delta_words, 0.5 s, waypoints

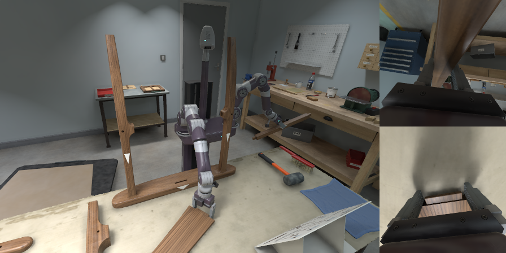R 92 856 742, 0 100 0, 81 0 -58, 94. L 793 688 1491, 75 63 18, -23 0 97, 40. Base. Camera 1588, 1 43 90, 100 -3 0

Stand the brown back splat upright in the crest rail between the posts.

R up 1 tipaway 0 close 24 L up 2 tipaway 0 close 10 B500500500
